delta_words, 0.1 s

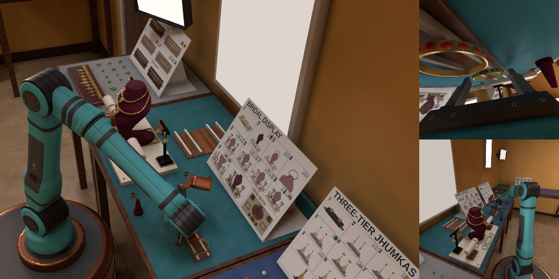R -38 1099 1059, -15 64 75, -98 0 -19, 82. Camera 1125, 4 60 80, 100 -6 0

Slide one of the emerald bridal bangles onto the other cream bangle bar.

R down 3 tipaway 0
